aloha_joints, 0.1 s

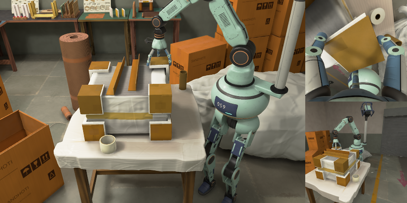R joints 71 25 104 6 49 118, 160 -457 164, 0 0 -100, -97 23 0, 129, tips 0 -82 146, 56 29 149, -64 35 147. Torso joints 313. Base. Camera 1307 652 884, -59 -60 -54, -71 70 -1
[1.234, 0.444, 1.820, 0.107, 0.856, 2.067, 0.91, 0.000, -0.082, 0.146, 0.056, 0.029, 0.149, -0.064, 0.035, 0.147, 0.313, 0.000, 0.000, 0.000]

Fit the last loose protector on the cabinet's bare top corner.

[1.206, 0.455, 1.828, 0.108, 0.835, 2.102, 0.80, 0.001, -0.066, 0.151, 0.049, 0.020, 0.150, -0.053, 0.021, 0.149, 0.313, 0.000, 0.000, 0.000]
